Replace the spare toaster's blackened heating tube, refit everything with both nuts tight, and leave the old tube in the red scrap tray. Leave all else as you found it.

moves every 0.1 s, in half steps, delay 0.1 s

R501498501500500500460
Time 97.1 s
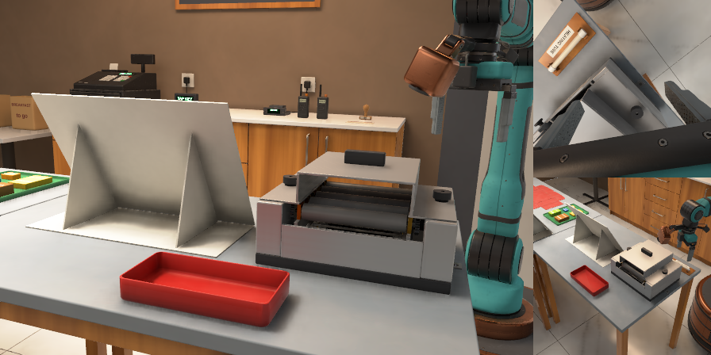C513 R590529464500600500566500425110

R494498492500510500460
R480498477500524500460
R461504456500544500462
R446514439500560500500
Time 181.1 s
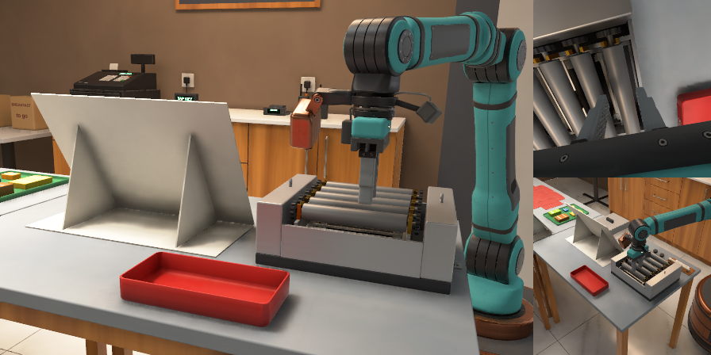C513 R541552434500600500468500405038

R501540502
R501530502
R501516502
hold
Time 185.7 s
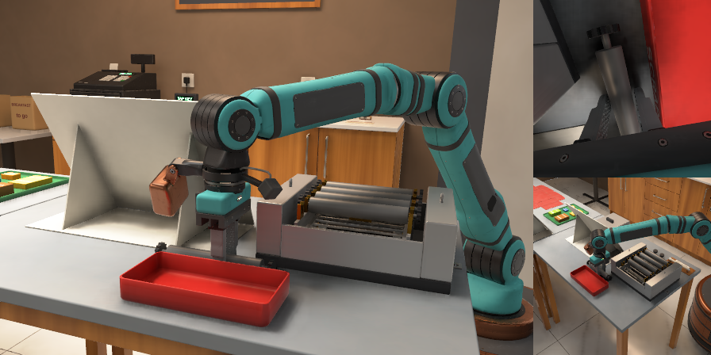C513 R485581432500600500468500405037

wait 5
R502496499
hold
hold
hold
R503472501
R503442501
R503406501
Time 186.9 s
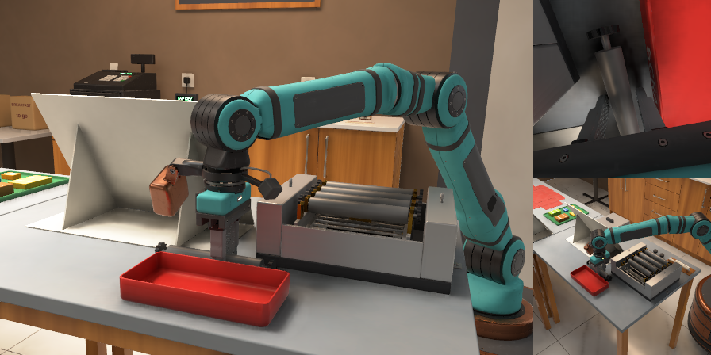C513 R485580432501600500468500405037

R504386501
R507378502
R514374504
R521374506
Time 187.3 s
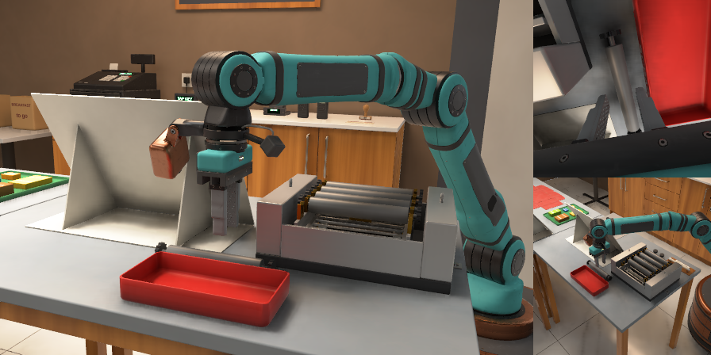C513 R485565432500600500467500405037

R532376508
R548384509
R564394514
R584412518
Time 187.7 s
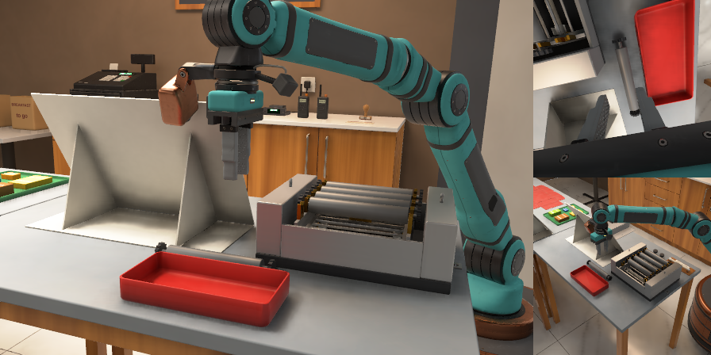C513 R490541433500600500467500405037

R600436521
R614466524
R618490525
R621512526
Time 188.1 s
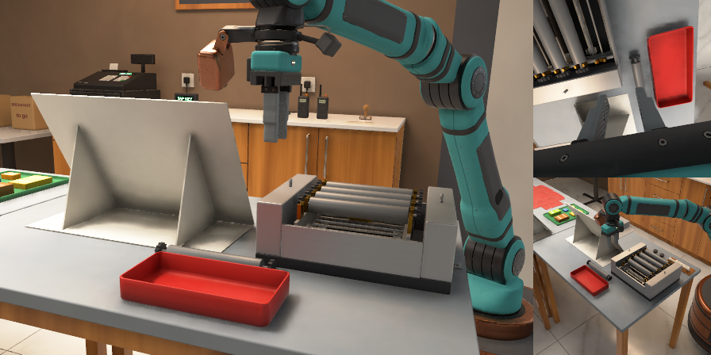C513 R506528437500600500467500405037

R620524524
R618536525
R614544524
R603558524
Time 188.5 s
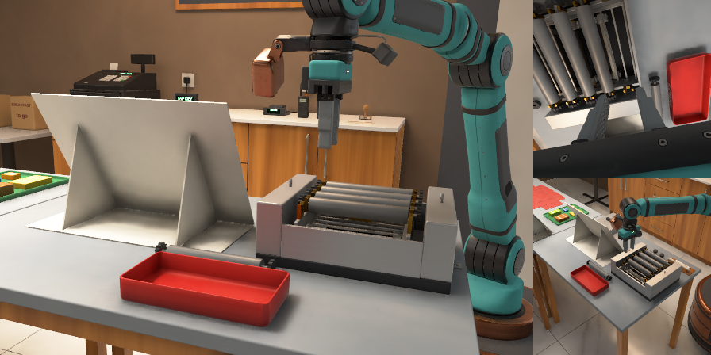C513 R527532441500600500467500405037

R587570521
R558574514
R530568507
R509542501
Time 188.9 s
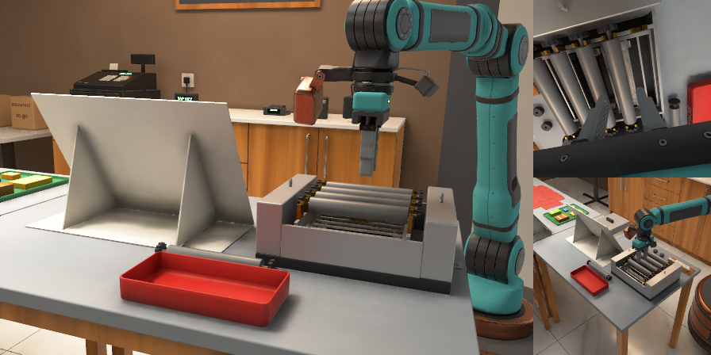C513 R543544444500600500468500405037

R503518501
hold
hold
hold
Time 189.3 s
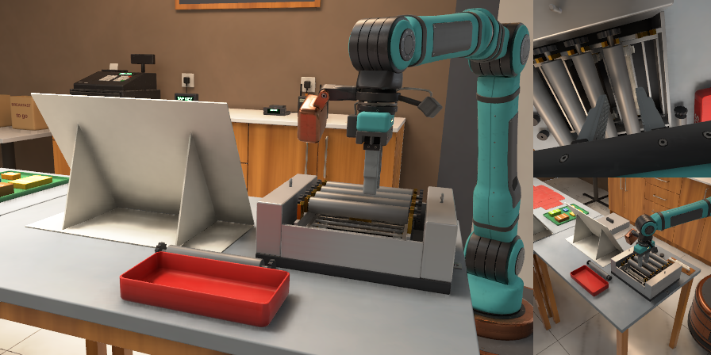C513 R545550444501600500468500405037

R501514502
R501532502500502500500
R501546502
R501546502
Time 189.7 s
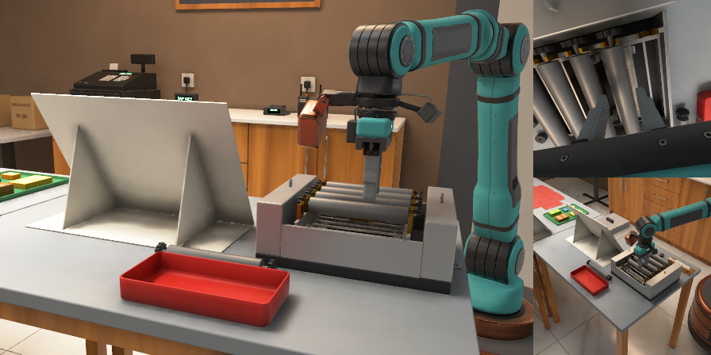C513 R545552444500600500467500405037

R501538502
R501530502
R501518502
hold
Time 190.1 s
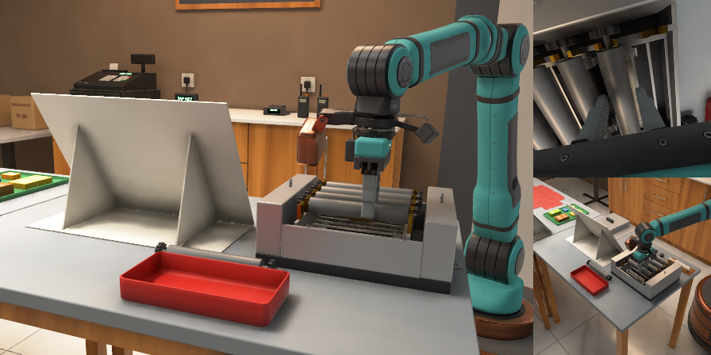C513 R544561444501600500467500406037

hold
R501496502501500502463
hold
hold
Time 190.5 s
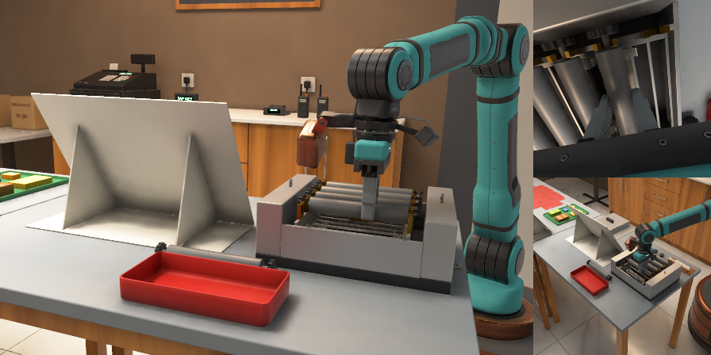C513 R544561444500600500467500406027

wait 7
R501484502
R499466503
R499442504
R496426508
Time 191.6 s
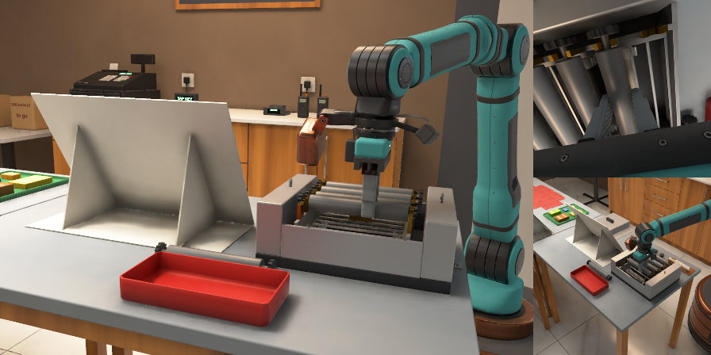C513 R544560444500600501467500406027

R480416526
R459416546
R437442573
R425470588
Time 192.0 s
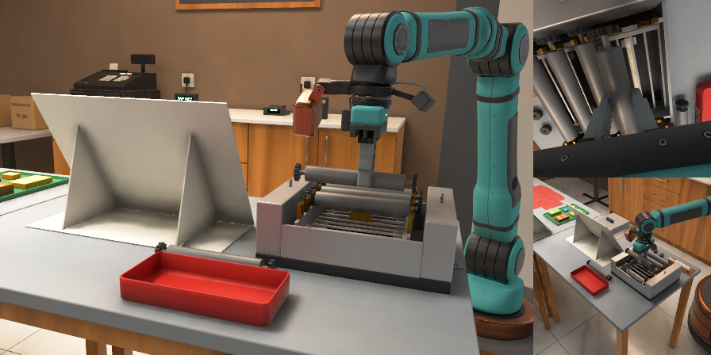C513 R541546448500600500467500406027

R417496595500500500500
R417504595
R417506595
R417506597
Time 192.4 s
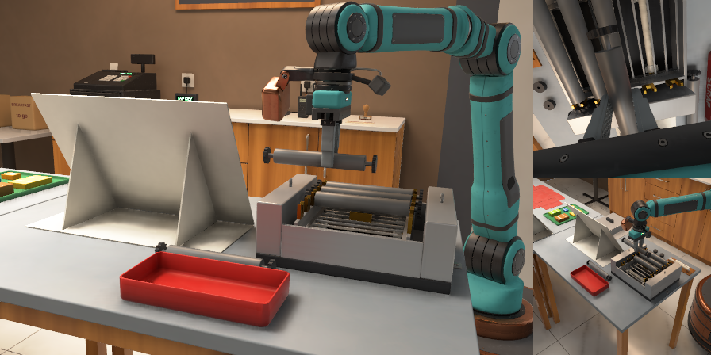C513 R527543464501600500467500406027

R417506597
R417508597
R417508595
R417510595
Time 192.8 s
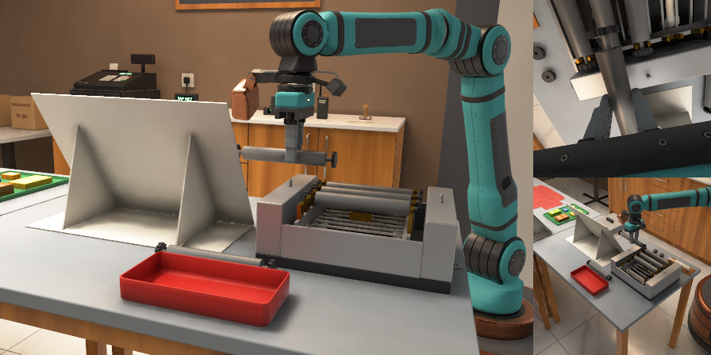C513 R514545479501600500467500406027

R420522592
R426540585
R441570567
R458594549
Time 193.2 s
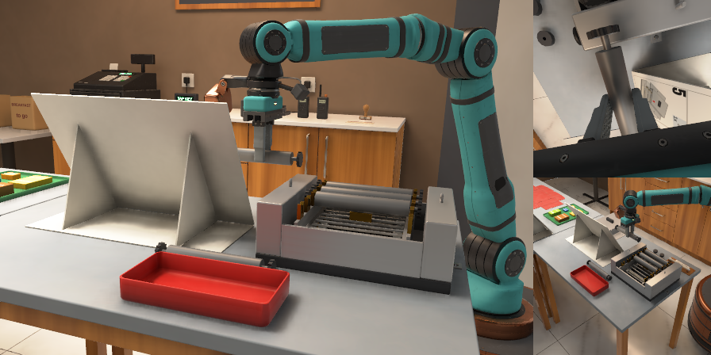C513 R497549497500600500467500406027

R476610529
R490614514
R498602505
R501582502
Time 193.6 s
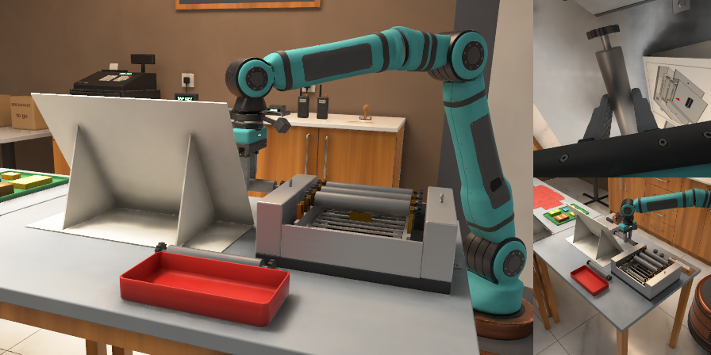C513 R491565504500600500467500406027

R503552501
R503530501
hold
R502502499
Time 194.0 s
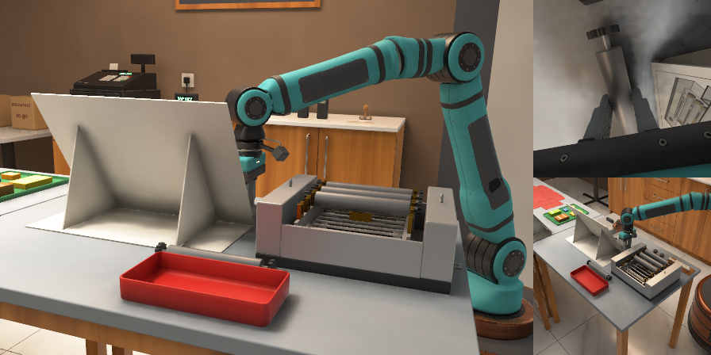C513 R491580504500600500467500406027

hold
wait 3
R503496497
hold
hold
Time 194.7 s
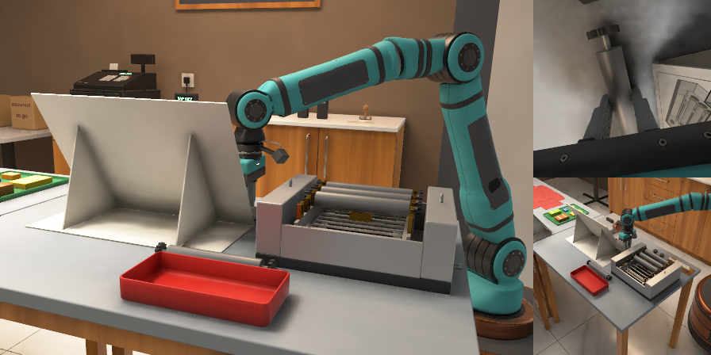C513 R491581504500600500467500406027

hold
R503496501500500500510
hold
hold
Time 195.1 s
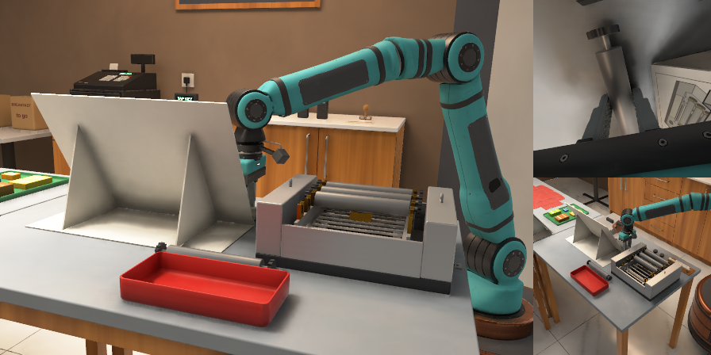C513 R491581504500600500467500406037

R502498499
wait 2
R502468499
R506438498
R516402490
R532390476
